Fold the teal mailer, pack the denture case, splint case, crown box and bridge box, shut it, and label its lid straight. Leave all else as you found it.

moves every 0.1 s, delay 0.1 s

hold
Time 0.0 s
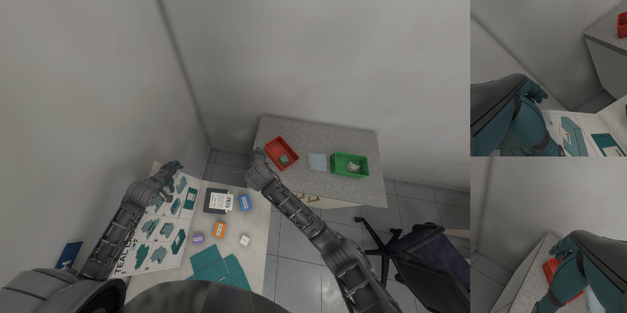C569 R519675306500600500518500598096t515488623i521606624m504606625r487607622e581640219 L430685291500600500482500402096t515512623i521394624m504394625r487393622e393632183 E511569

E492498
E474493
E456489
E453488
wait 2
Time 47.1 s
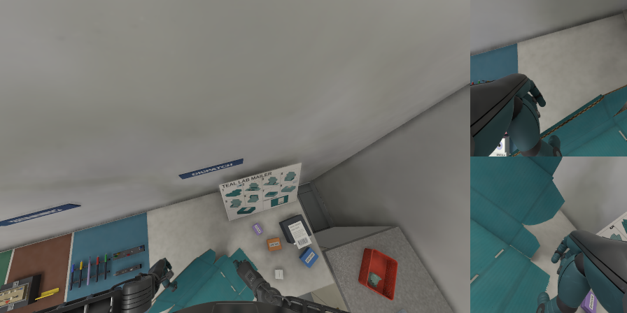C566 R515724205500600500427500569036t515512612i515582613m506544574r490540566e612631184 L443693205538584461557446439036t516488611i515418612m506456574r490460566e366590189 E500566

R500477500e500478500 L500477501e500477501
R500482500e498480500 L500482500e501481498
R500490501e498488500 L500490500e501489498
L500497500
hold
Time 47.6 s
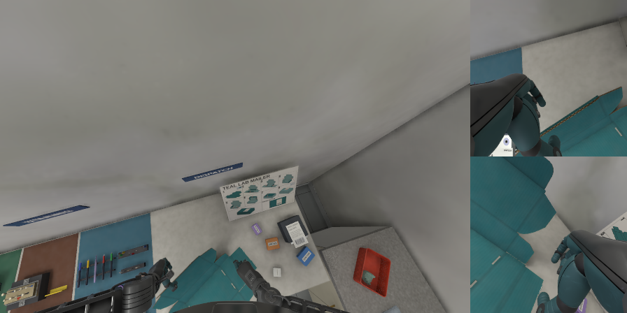C567 R511730203500600500428500569036t515512612i515582613m506544574r490540566e608635181 L439700204537584460557446438036t516488611i515418612m506456574r490460566e362595188 E500566

hold
hold
B500501500
B499506496
B495517487
R499500499 B491531477
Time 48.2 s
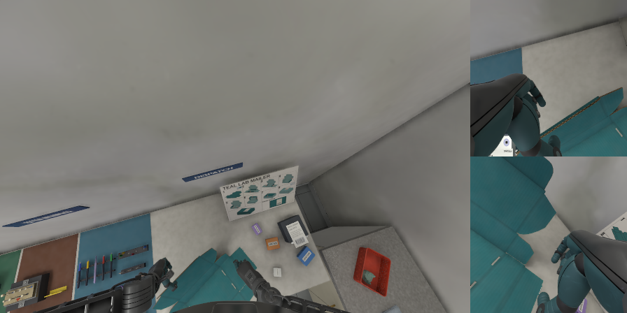C565 R513726209500600500428500569036t515512612i515582613m506544574r490540566e610632187 L441696209537584460557446439036t516488611i515418612m506456574r490460566e364591193 E500566

B487544467
B483553460
B480559455
B478560454
B476557456
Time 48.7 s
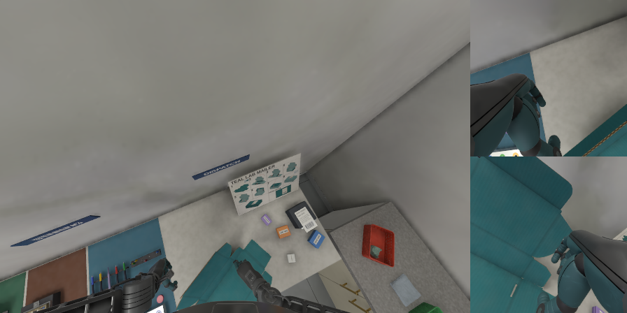C566 R508725204500600500429500571036t515512612i515582613m506544574r490540566e607630182 L435695206536584460556446437036t516488611i515418612m506456574r490460566e361590190 E500566

B477550461
B480540467
B485528476
B492515487
hold
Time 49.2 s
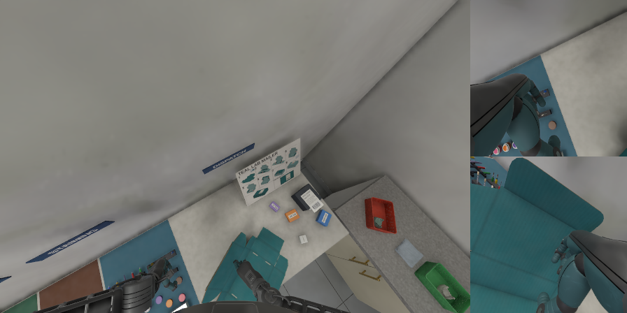C567 R508725202500600500429500570036t515512612i515582613m506544574r490540566e606630180 L436694204537584460556446438036t516488611i515418612m506456574r490460566e360590189 E500566

hold
hold
hold
hold
R502501502500502500500 L500501495500501500500
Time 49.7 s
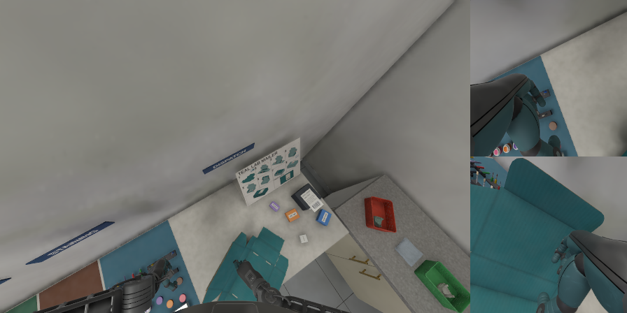C567 R509725203500600500428500570036t515512612i515582613m506544574r490540566e605630180 L437694204537584460557446438036t516488611i515418612m506456574r490460566e360590189 E500566

R514505512498512498500 L502506472502507501500
R527509522495524497500 L504512446504514503500
R536511528493531496500 L509516432505519503500
R537512530493532496500 L513518435506521503500
R536512531493532497500 L520520443507523502500
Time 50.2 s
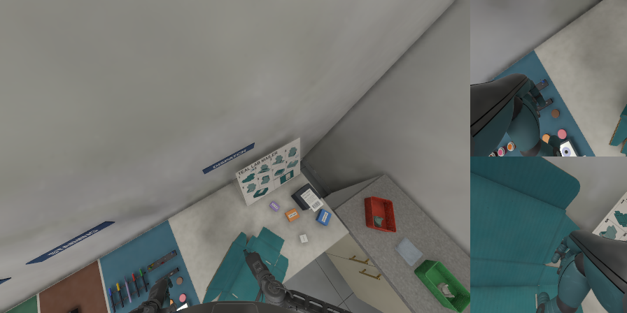C567 R520729212503600493455508589036t515512612i515582613m506544574r490540566e606629178 L439700183526587459545451425036t516488611i515418612m506456574r490460566e362593181 E500566

R536512530493531498500e499501501 L527522450508525502500
R536511530493531498500e499502504 L535524458509527502500
R537511531493531499500 L540526464509529502500
R537512529493532500500 L543527469510530501500
R538512529493531500500 L544527473510530500500e536532485
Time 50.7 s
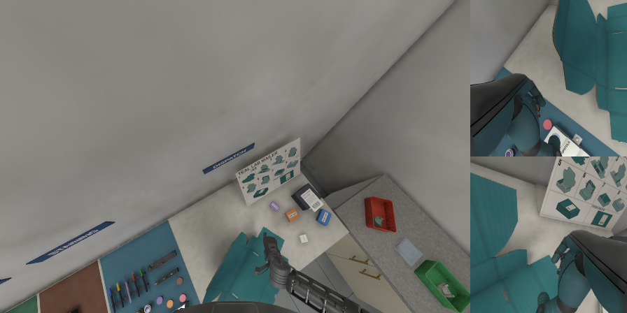C567 R539735227497598479509521597036t515512612i515582613m506544574r490540566e605630178 L454712161504594465506465407036t516488611i515418612m506456574r490460566e376605163 E500566

R537512530493531501500 L546526480509530498500
R535511529493529502500 L548527486509530497500
R522507518496519501500 L550527490509530496500
R508502506 L551527494509530496500
R500500499500501500500 L551525502508529495500
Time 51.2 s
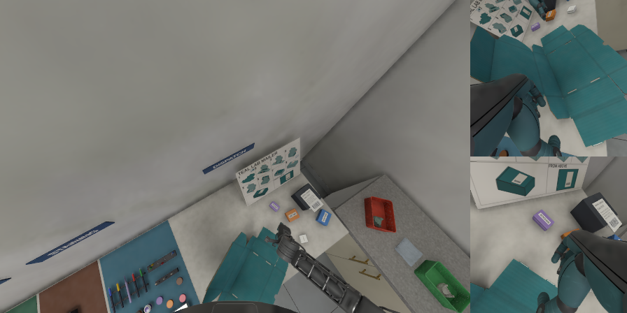C567 R553739239484595474549531581036t515512612i515582613m506544574r490540566e603632181 L478726153493598484455482412036t516488611i515418612m506456574r490460566e395621158 E500566

L551524511507527495500
L550522523505524495500
R500500500 L550520532504521495500e528526525
L550518542504519495500e528525530
L547516544503517495500e527522531
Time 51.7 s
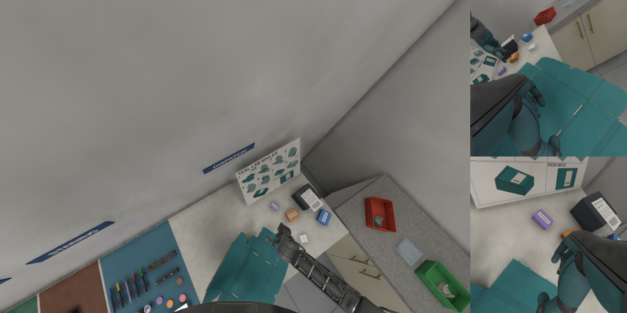C567 R553739239484595474549531581036t515512612i515582613m506544574r490540566e603632180 L504738163497600498421496439036t516488611i515418612m506456574r490460566e412635166 E500566

L531509530501511497500
L511503512
hold
hold
hold
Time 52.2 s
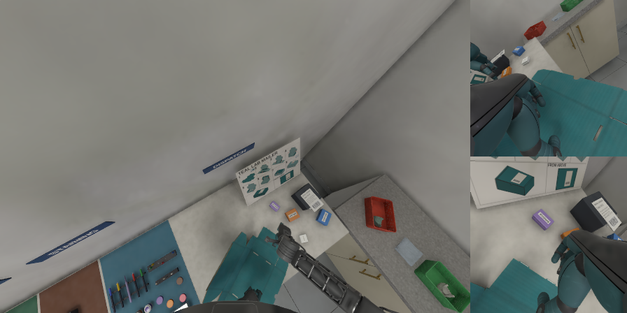C567 R553739239484595474549531581036t515512612i515582613m506544574r490540566e603632180 L515741173500600500413500450036t516488611i515418612m506456574r490460566e420641174 E500566

hold
R501500501 L500500500
L501500500
hold
hold
hold
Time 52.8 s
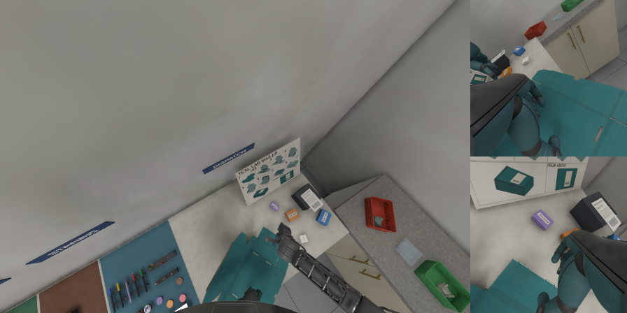C567 R554739239484595474549531581036t515512612i515582613m506544574r490540566e604632180 L515741173500600500414500450036t516488611i515418612m506456574r490460566e420641174 E500566

R501516499506500496500e489506497 L497517499
R502531497512501492500e475513494 L494534499
R499538495512501493500e470516496 L493540500501501500500
R499535497508500496500 L495533500
R500528500 L498525500
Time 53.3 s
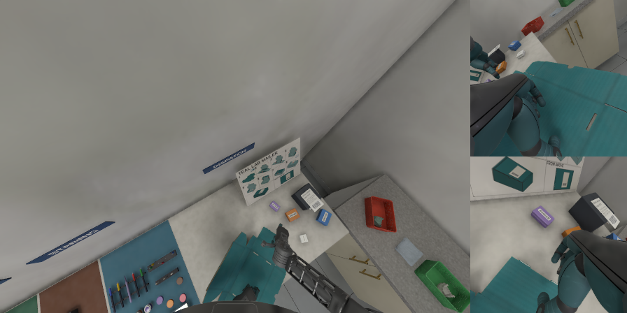C567 R554751238491599486552516584036t515512612i515582613m506544574r490540566e596636179 L513753173500600500413500450036t516488611i515418612m506456574r490460566e426643176 E500566

R500522500501500499500 L499518500
R500516501 L500509500
R500513500
R500508499
R498506498i500503503 Lt500500501
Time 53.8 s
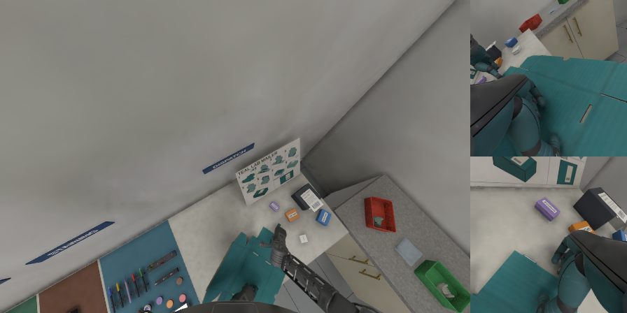C567 R555760239493599489552513584034t515512612i516578610m506544574r490540566e589640182 L513759173500600500413500450036t515488611i515419612m506456574r490460566e432644179 E500566

Ri499505504
Ri499506505 Li501499501
Ri499507505 L499502500
R497502496i499508505 L500505500
R496500495i499509505 L500508500i500499501
R496500494i499509505 L500509501
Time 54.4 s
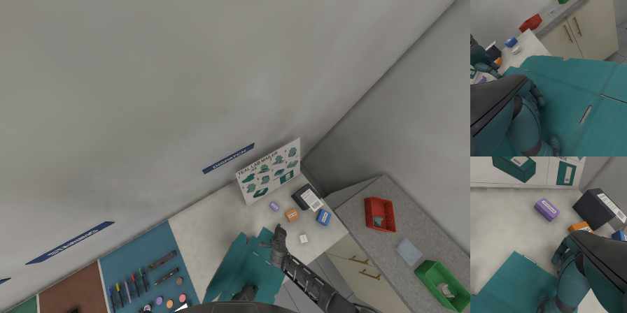C567 R555759239494599490552512584034t515512612i515579611m506544574r490540566e588640181 L513759173500600500413500450036t514489611i515419612m506456574r490460566e433644178 E500566

R497500494 L500508501t502499502
R497501493i500505503 Li500499502
R497503492i501503502 Li501498503
R496503491i501500501 Lt503498503
R496503489
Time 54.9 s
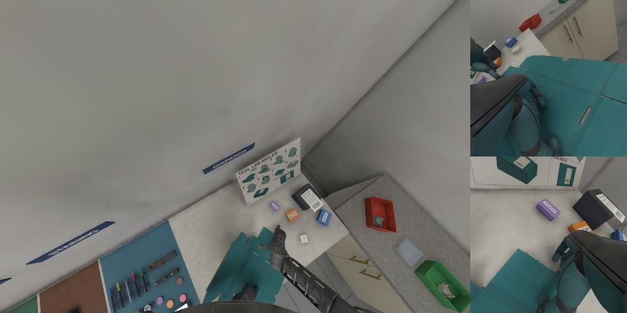C567 R553758237493599490552512585038t515512612i514588614m506544574r490540566e589639180 L514759173500600500413500450037t513489611i515419611m506456574r490460566e433644178 E500566

R495503489i502495500 Lt504497503
R496503490i502493500 Li500496503
R498503493i501493500
Ri501494500 Lt504496502
Ri500495500 Lt505495502i501495503
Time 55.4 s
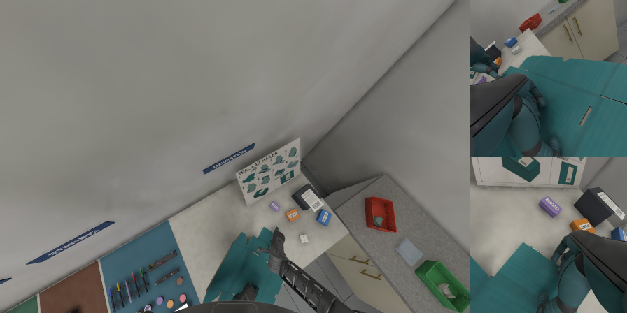C567 R551758234493599489552513585037t515512612i516584614m506544574r490540566e588639178 L514759173500600500413500450037t514490611i515420612m506456574r490460566e433644178 E500566

hold
R500502496i500495500 Lt505495502i500494503
R499501494 Lt505494502
R498501493i500495500
R498502493
Lt506493502i500494504
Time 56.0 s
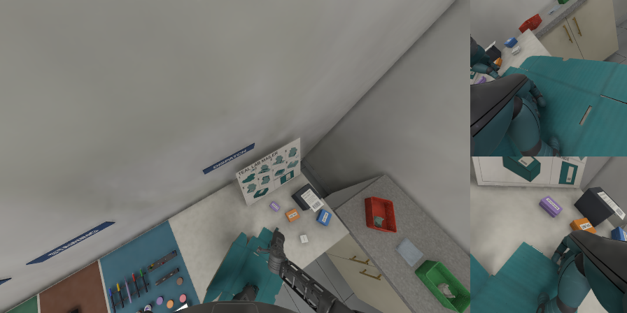C567 R551758234493599489552513585037t515512612i515584613m506544574r490540566e588639178 L514759173500600500413500450037t514489611i515419612m506456574r490460566e433644178 E500566

Ri501493499 Lt506493501
Ri501492499 Li500493503
R499501494498500501500 Lt505493501i500492503
R499498493494500503500i501491499
R499496493490500506500 Li500491503
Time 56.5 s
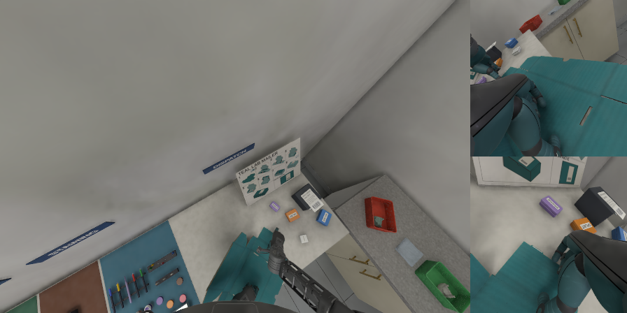C567 R551758233493599489552514584037t515512612i515585613m506544574r490540566e588639178 L514759173501600501413501450034t516487611i515420612m506456574r490460566e433644179 E500566

R500495494487500507500i501489499
R500494495487500508500e518495511 Li500491503
R499494496487500508500i501487498 Lt502497501i500490503
R499494495487500508500i501486498 Lt501498501
R498494495487500508500i501486498 Lt500499501
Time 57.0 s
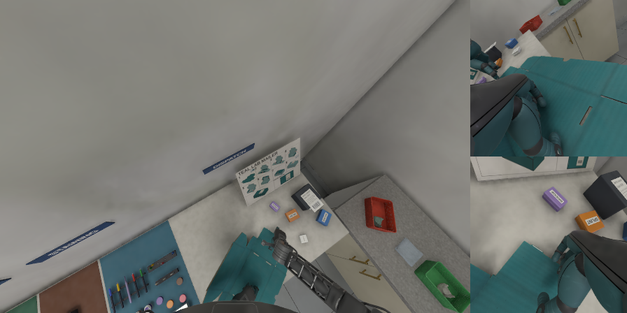C567 R551755233481594470549535580038t515512612i515586613m506544574r490540566e595637182 L514759173501600500413501450032t518485611i515420612m506456574r490460566e433644179 E500566

R498494495487500508500i501485498
R498495494489500506500 Lt499500501i499489503
R497495492492499505500i502484498
R496496490i502485498 Lt498501501
R496496490498500501500i502484498 Li500488503
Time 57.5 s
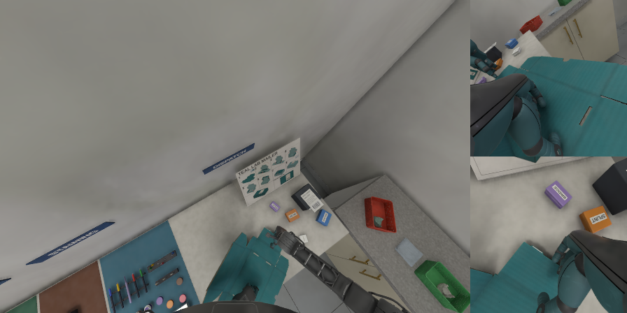C567 R552752234473586457545551574037t515512612i514584613m506544574r490540566e600636188 L514759172502600501413502450032t517485611i515420612m506456574r490460566e433644179 E500566

R494497489500500500500 Lt498502501
R494497488501500499500 Lt497502500i500487503
R493497486503500497500
R492497485506500496500 Lt497502500i500487503
R491498484509499495500 Lt497502500
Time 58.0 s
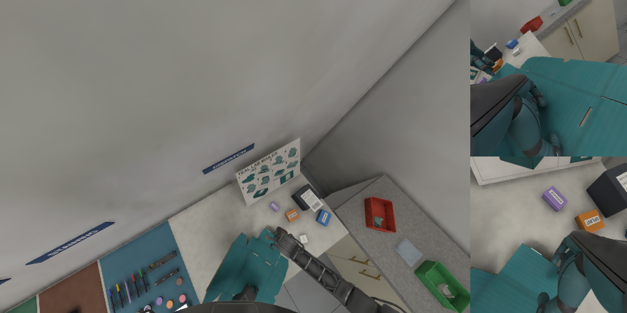C567 R551749234477590462547544576034t515512612i515580612m506544574r490540566e601635185 L514759173502600501413502450033t516486610i515419612m506456574r490460566e433644179 E500566

R491499484509499494500i502489499 Li500486503
R492500486505500496500
Ri502490499 Li499486503
Li499486503
hold
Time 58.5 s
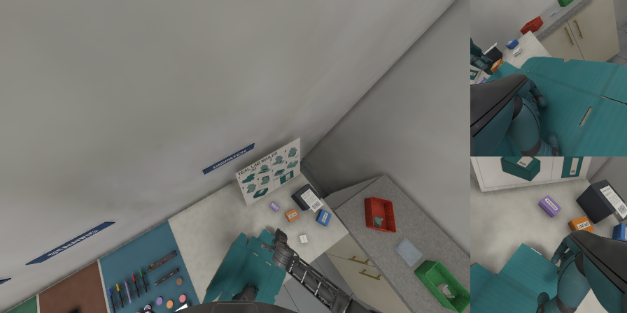C567 R551748232484595474550531581035t515512612i515580612m506544574r490540566e598634178 L514759173502600501413502450034t514487610i515419612m506456574r490460566e433644179 E500566

R494503489500499500500i501490499 Li499485503
R492501485508499495500e490500487
R489499480518500489500i501491500e480501477 Lt500502501
R487499475524500485500e470503474
R485501473525500484500e464507480 Li499485503
R483503471520500488500 Lt500502500
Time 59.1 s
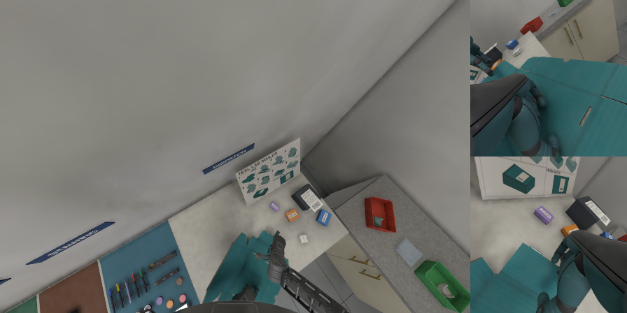C567 R549747229498600496553504585036t515512612i515582613m506544574r490540566e591635171 L514759173502600501413502450034t514487610i515419612m506456574r490460566e433644179 E500566

R481505468513500492500
R481508467505499496500 Li499484503
R481513466i503483498 Lt501502500
R483520468i503479499
R485526473i503478500
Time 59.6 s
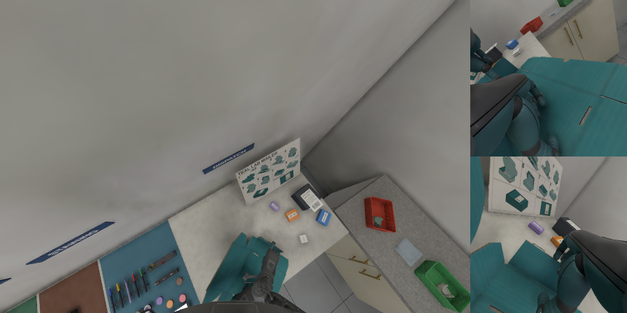C566 R543745220513597522551475582039t515512612i514589611m506544574r490540566e579636169 L515758175502600501413502451035t514488610i515418612m506456574r490460566e434643182 E500566

R497514496i501493502 Li499485503
R507495511i500501502 Li499487503
R514488518i500505503 Li499488503
R515489521499500501500i499507503
R515493523498500501500i499508502 Lt501501501i499489504
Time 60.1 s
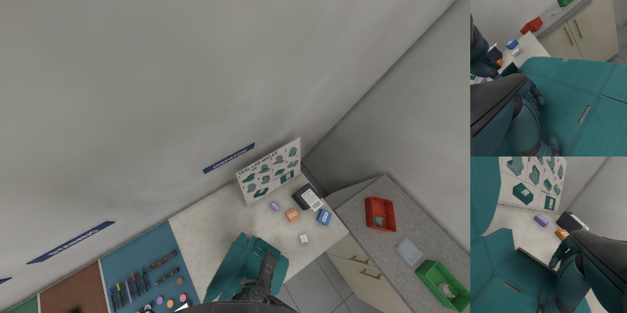C567 R540749215511598518551479584030t515512612i517570612m506544574r490540566e577638167 L514759172502600501413503450037t514488610i515416612m506456574r490460566e433644179 E500566

R515495523496500502500i499508501
R514494521492501505500i499507500 Lt501501501
R514489519489501507500i499504499 L500507503i500489503
R511476516491500506500 L500496503
R508466513495499504500 L499483503t502501500i500489503
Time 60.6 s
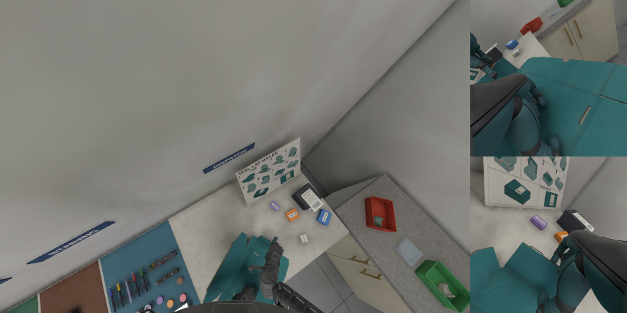C567 R547746225505600507553491585035t515512612i515581614m506544574r490540566e586635168 L514759172502600501413502451037t514489610i515417613m506456574r490460566e433644179 E500566

R504473506 L500471501t501500501i500498501
R501489502 L499467499499500501500t500499501i500509498
L499477500i500511497
hold
hold
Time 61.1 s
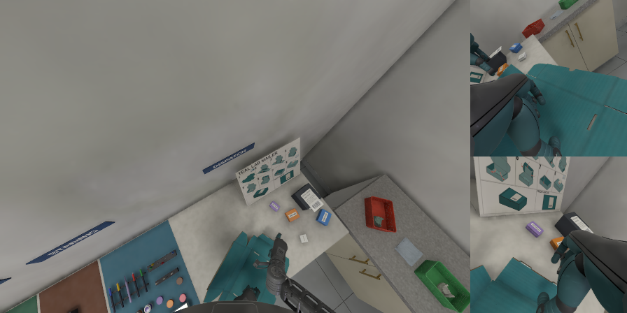C567 R548736229501600503552497585035t515512612i515581613m506544574r490540566e594631166 L513747173500600500413500450039t515489611i515415614m506456574r490460566e422641174 E500566

hold
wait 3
L501501500
hold
hold
hold
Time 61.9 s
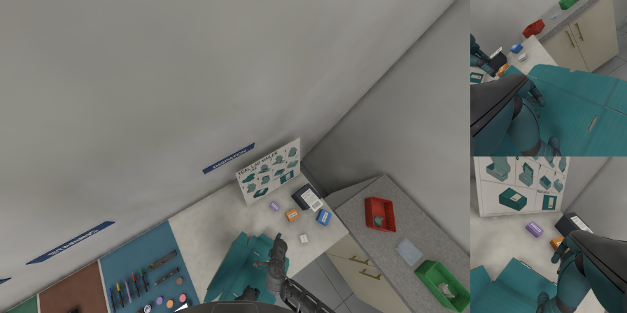C567 R549736229501600503552497585035t515512612i515581613m506544574r490540566e593631166 L514747173500600500413500450037t515489612i515418613m506456574r490460566e423641174 E500566

R494491488499488500500 L477485499502496497500
R487482477499476500500e527484500 L455469495504491494500e446482493
R482478469499470500500e534480501 L441461484506487492500e439475491
R483478472500470501500 L449461477508485490500
R485477471499470500500 L458461465509484489500
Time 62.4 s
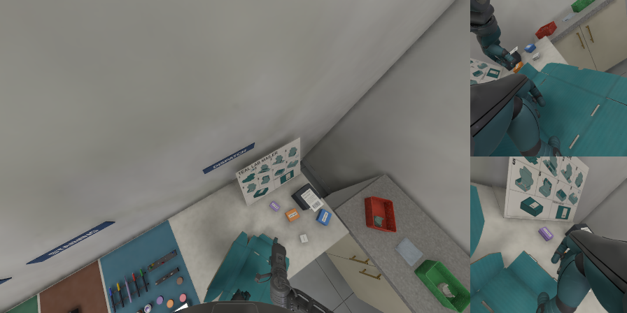C567 R544730221501600502528498596035t515512612i515581613m506544574r490540566e602626166 L499737171506600505419508442037t515489612i515418613m506456574r490460566e406635171 E500566

R484477471499470500500 L466460455510483489500
R484478472499470500500 L479460448511483490500
R485478472499470500500 L493461445511484491500
R485478471499470500500 L508463443509485492500
R485479473499471501500 L516468446508487493500
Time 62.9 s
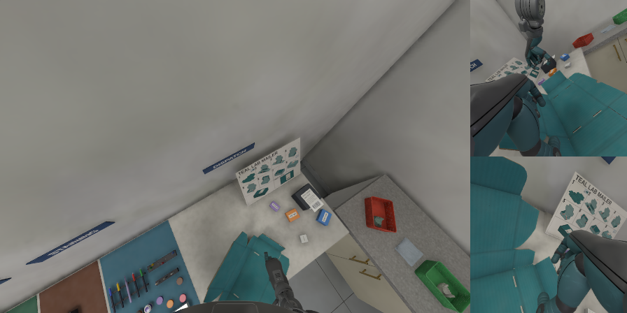C567 R536718207501600501475499597035t515512612i515581613m506544574r490540566e615616168 L486718149519595525441531426037t515489612i515418613m506456574r490460566e400626160 E500566

R490486483499481501500 L514480465
L507493486502497499500
hold
L499501500500500500500
hold
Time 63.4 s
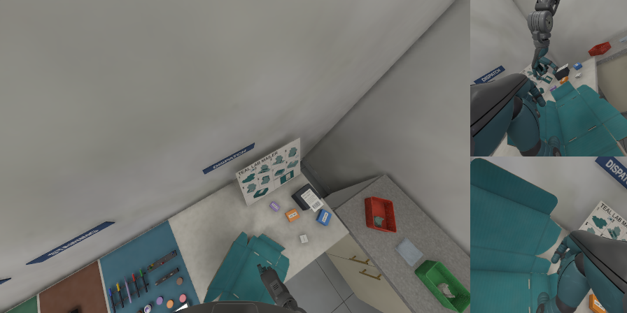C567 R532712199500600500449500586035t515512612i515581613m506544574r490540566e620613171 L490709135521591535453541422037t515489612i515418613m506456574r490460566e413625150 E500566

R500504500e501505503 L499504501e499504501
R500511500e501512503 L500511501e500511501
R500519500e500519501 L500519501e501519501
R500525501e498523499 L500525500e503523500
R501528500e498525499 L500528500e504524500
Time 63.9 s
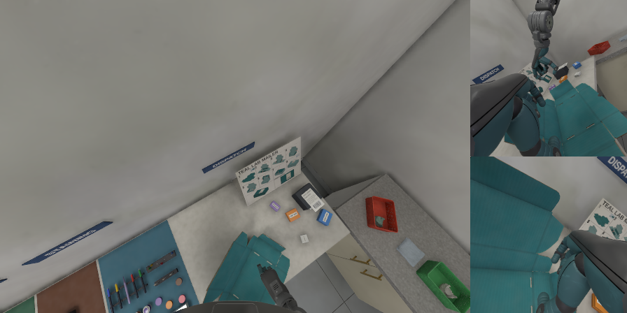C566 R534716201500600500450500587035t515512612i515581613m506544574r490540566e622616173 L492712137521591535453541422037t515489612i515418613m506456574r490460566e415628152 E500566

R501526500e499524500 L501525500e502523500
R500523500e499523500 L501523500e501523500
R499521500e500522500 L500522500e500522500
R500520500e500522500 L500521500e499521500
R500521500e500522500 L500522500e499522500
